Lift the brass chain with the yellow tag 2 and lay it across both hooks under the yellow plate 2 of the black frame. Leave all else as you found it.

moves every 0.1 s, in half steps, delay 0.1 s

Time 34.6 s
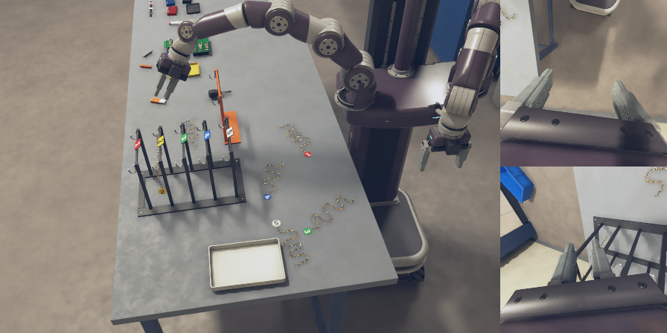C546 R411740560449581471581557515026e509683574 L617756486500600501600500507094e645665540

hold
hold
hold
hold
hold
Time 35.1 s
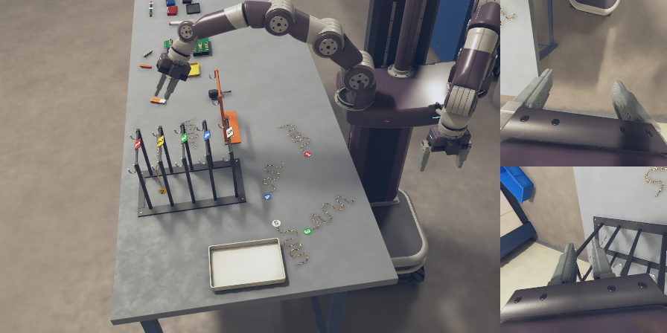C546 R411740560449581471581557515026e509683574 L617756486500600501600500507094e645665540

hold
hold
hold
hold
hold
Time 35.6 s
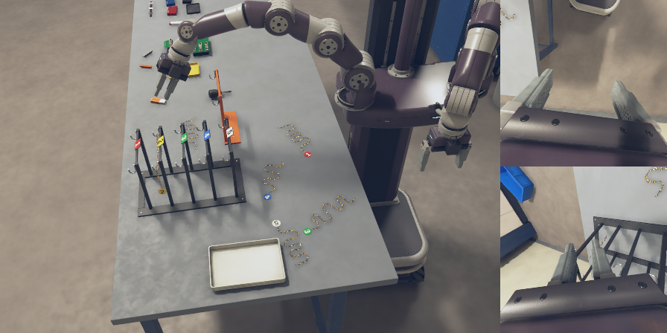C546 R411740560449581471581557515026e509683574 L617756486500600501600500507094e645665540

done
